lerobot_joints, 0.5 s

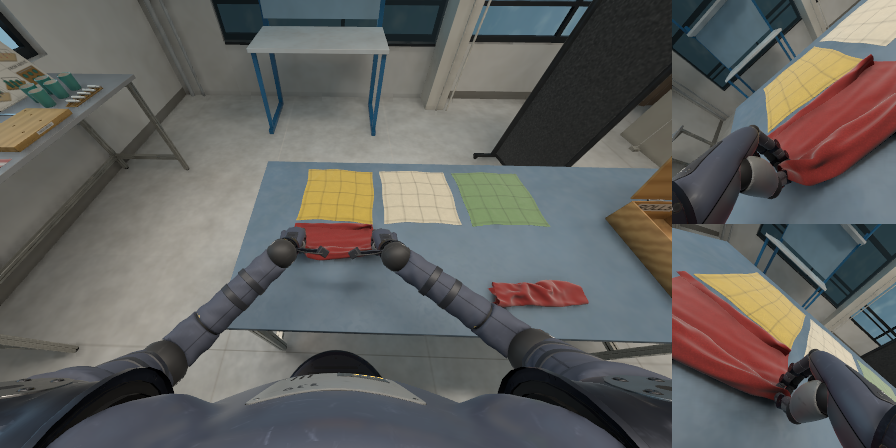R joints 16 29 -49 102 -3 -64 57, 501 -135 36, 9 0 -100, 100 -2 9, 0, tips 16 42 123, 21 56 125, 4 56 125, -12 52 122, -28 54 109. L joints 12 22 -41 100 -5 -64 46, 508 118 36, 9 0 -100, -100 2 -9, 0, tips 16 -43 123, 21 -57 126, 4 -55 125, -12 -51 122, -28 -53 110. Torso joints 834. Base. Head 0 54. Camera 123 0 716, 58 0 -81, 0 -100 0
{"right_j1.pos": 16.4, "right_j2.pos": 29.5, "right_j3.pos": -49.3, "right_j4.pos": 102.3, "right_j5.pos": -2.8, "right_j6.pos": -64.4, "right_j7.pos": 57.3, "right_grip.pos": 0, "right_thumb_x.pos": 15.5, "right_thumb_y.pos": 41.9, "right_thumb_z.pos": 122.7, "right_index_x.pos": 20.8, "right_index_y.pos": 56.4, "right_index_z.pos": 125.1, "right_middle_x.pos": 4.4, "right_middle_y.pos": 56.4, "right_middle_z.pos": 124.9, "right_ring_x.pos": -12.5, "right_ring_y.pos": 51.6, "right_ring_z.pos": 121.7, "right_little_x.pos": -27.6, "right_little_y.pos": 53.7, "right_little_z.pos": 109.2, "left_j1.pos": 11.9, "left_j2.pos": 21.6, "left_j3.pos": -40.5, "left_j4.pos": 100.4, "left_j5.pos": -5.0, "left_j6.pos": -63.8, "left_j7.pos": 46.2, "left_grip.pos": 0, "left_thumb_x.pos": 15.9, "left_thumb_y.pos": -42.7, "left_thumb_z.pos": 122.9, "left_index_x.pos": 20.7, "left_index_y.pos": -56.5, "left_index_z.pos": 125.6, "left_middle_x.pos": 4.3, "left_middle_y.pos": -55.5, "left_middle_z.pos": 124.7, "left_ring_x.pos": -12.2, "left_ring_y.pos": -51.3, "left_ring_z.pos": 121.9, "left_little_x.pos": -27.7, "left_little_y.pos": -53.4, "left_little_z.pos": 109.7, "t1.pos": 834.1, "forward.pos": 0.0, "left.pos": 0.0, "turn_left.pos": 0.0, "pan.pos": 0.0, "tilt.pos": 54.3}

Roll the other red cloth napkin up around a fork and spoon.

{"right_j1.pos": 16.6, "right_j2.pos": 29.8, "right_j3.pos": -49.0, "right_j4.pos": 103.3, "right_j5.pos": -2.4, "right_j6.pos": -65.3, "right_j7.pos": 57.0, "right_grip.pos": 0, "right_thumb_x.pos": 17.0, "right_thumb_y.pos": 55.3, "right_thumb_z.pos": 117.2, "right_index_x.pos": 20.8, "right_index_y.pos": 46.4, "right_index_z.pos": 122.1, "right_middle_x.pos": 4.6, "right_middle_y.pos": 52.7, "right_middle_z.pos": 123.4, "right_ring_x.pos": -12.5, "right_ring_y.pos": 51.8, "right_ring_z.pos": 121.7, "right_little_x.pos": -27.6, "right_little_y.pos": 53.3, "right_little_z.pos": 109.2, "left_j1.pos": 11.9, "left_j2.pos": 21.9, "left_j3.pos": -40.3, "left_j4.pos": 101.5, "left_j5.pos": -4.6, "left_j6.pos": -64.7, "left_j7.pos": 46.0, "left_grip.pos": 0, "left_thumb_x.pos": 16.9, "left_thumb_y.pos": -55.9, "left_thumb_z.pos": 117.6, "left_index_x.pos": 20.4, "left_index_y.pos": -46.2, "left_index_z.pos": 121.8, "left_middle_x.pos": 4.7, "left_middle_y.pos": -50.6, "left_middle_z.pos": 122.9, "left_ring_x.pos": -12.2, "left_ring_y.pos": -50.8, "left_ring_z.pos": 121.9, "left_little_x.pos": -27.5, "left_little_y.pos": -53.8, "left_little_z.pos": 109.6, "t1.pos": 834.2, "forward.pos": 0.0, "left.pos": 0.0, "turn_left.pos": 0.0, "pan.pos": -0.1, "tilt.pos": 54.3}
